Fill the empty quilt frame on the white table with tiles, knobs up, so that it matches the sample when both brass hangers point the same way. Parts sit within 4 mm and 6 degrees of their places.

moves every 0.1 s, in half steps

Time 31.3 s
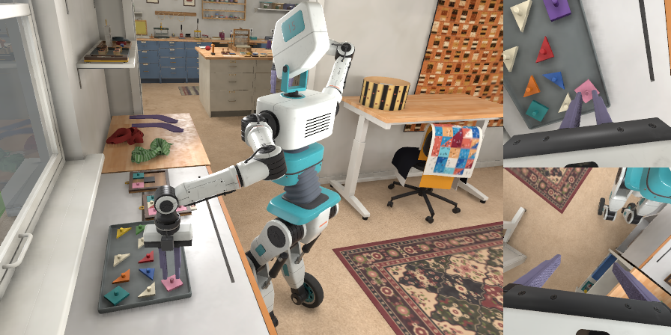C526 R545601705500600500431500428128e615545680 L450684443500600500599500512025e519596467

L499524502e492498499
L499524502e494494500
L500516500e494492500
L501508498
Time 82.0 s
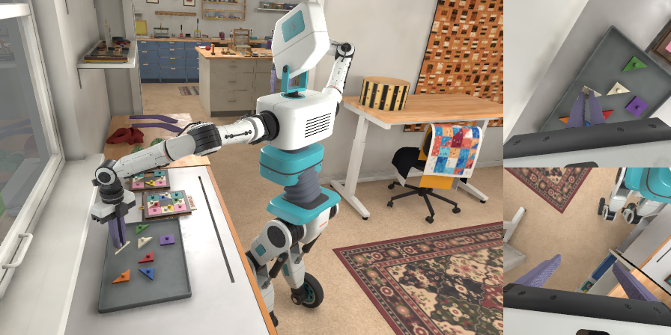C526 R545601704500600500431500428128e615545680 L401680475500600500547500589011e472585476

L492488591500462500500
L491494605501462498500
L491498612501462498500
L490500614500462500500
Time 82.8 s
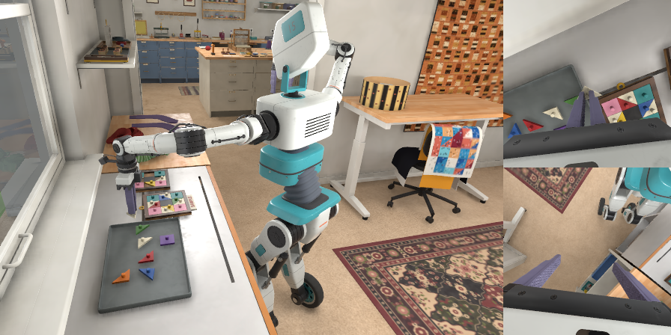C526 R545600705500600500431500428128e615545680 L397678522500600500492500600011e460590483

L489502611500462500500
L491502612502462501500
L491500612502462501500
L491500612500462500500
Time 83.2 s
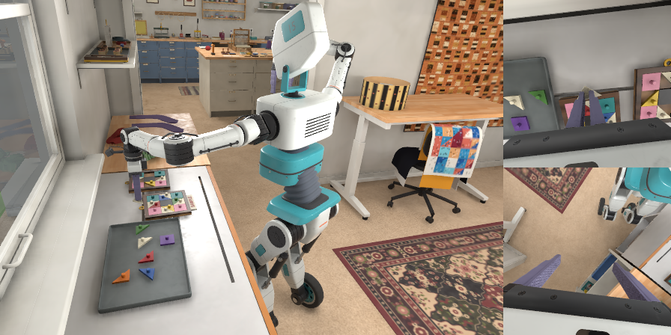C526 R545600704500600500431500428128e615545680 L395678546500600500464500593011e450601492

L489500611500462500500
L489500611500462500500e455548575
L491502612500464500500e456536584
L489502609499464502500
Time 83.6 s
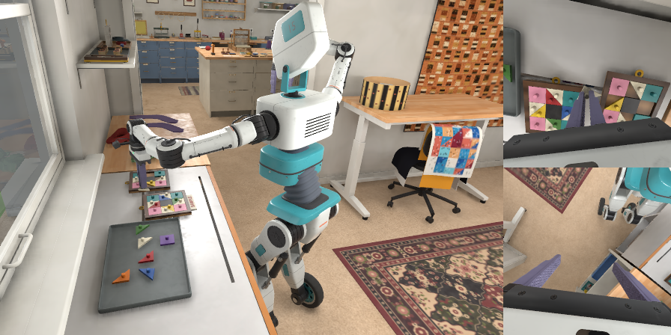C526 R545600705500600500431500428128e615545680 L393679570501600500440501580011e439612509

L492502597501462503500
L493504581502464501500
L494504557500470500500
L495506537500478500500
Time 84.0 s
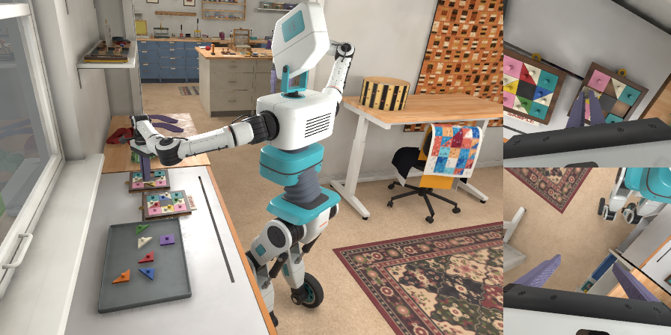C526 R545600705500600500431500428128e615545680 L391679586500600500422501562011e435617524

L498506516502488501500
L500508504
hold
L500502500500500500500
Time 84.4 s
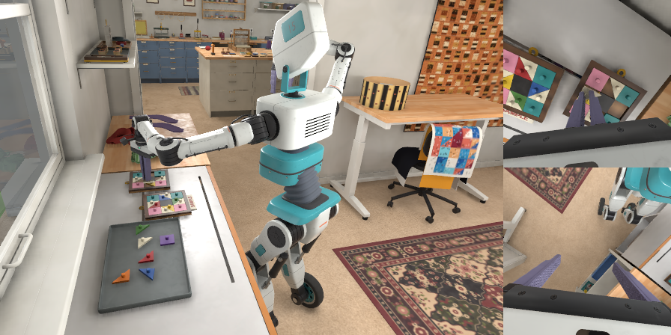C526 R545600705500600500431500428128e615545680 L391681587500600500420500559011e434618525

hold
hold
L500514500
L500528500
L500532500
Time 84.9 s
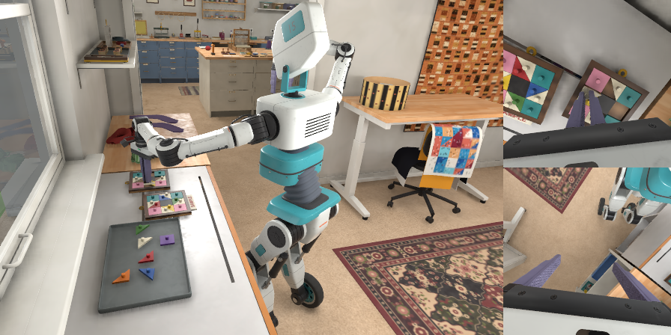C526 R545600705500600500431500428128e615545680 L391684587500600500420500559011e434619526

L500526500500498500510
L500516500500498500506
hold
L500502500
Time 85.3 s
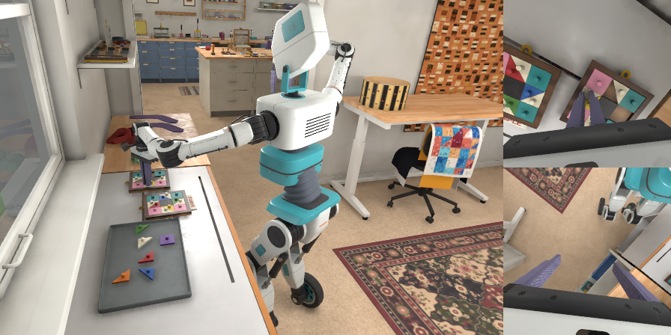C526 R545600705500600500431500428128e615545680 L391687587500600500419500559011e435620526

hold
hold
L502500501
hold
hold
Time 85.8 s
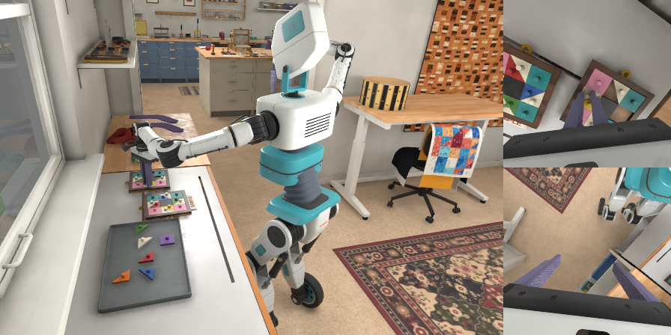C526 R545600705500600500431500428128e615545680 L391687587500600500419500559017e435620526

hold
L500486500
L501472498500500500508
L501472492
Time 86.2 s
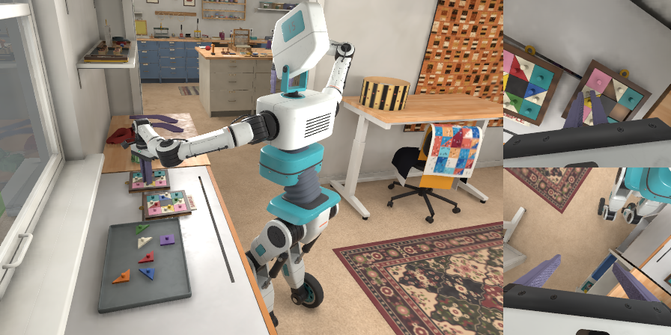C526 R545600705500600500431500428128e615545680 L392684587500600500419500559017e435619525

L505480481500502500500
L512488457
L518492434500504500500
L524494413
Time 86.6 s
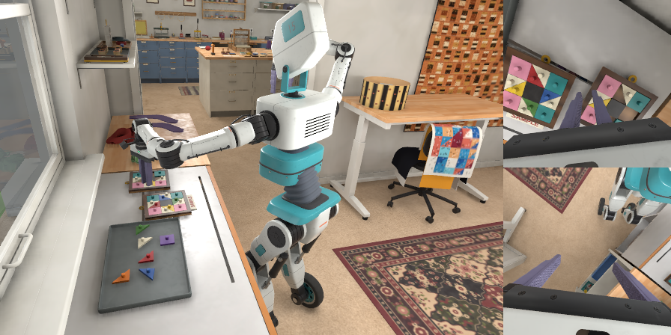C526 R544601705500600500431500428128e615545680 L394681578500600500420500560025e437616516

L528496402500504500500
L529498398
L530498396499502497500
L530500396499504497500
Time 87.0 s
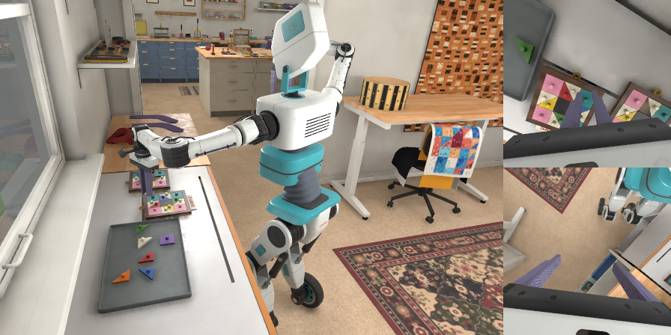C526 R545600705500600500431500428128e615545680 L400681556500600500421500562025e446606497

L530500396
L530500396500502500500
L530500396500504500500
L530498396e559436462
